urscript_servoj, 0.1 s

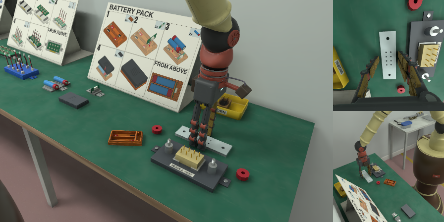R joints 69 35 31 76 0 37 -110, 260 -593 21, 0 1 -100, -65 76 1, 58. Torso joints 260. Base. Camera -232 -329 452, 80 -25 -55, -27 -96 4
servoj([1.2019, 0.6134, 0.5443, 1.3351, 0.0009, 0.6507, -1.9139])
rq_move(142)
set_torso([0.260])
set_base([0.000, 0.000, 0.0000])

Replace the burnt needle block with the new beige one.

servoj([1.2021, 0.6124, 0.5447, 1.3365, 0.0000, 0.6517, -1.9047])
rq_move(185)
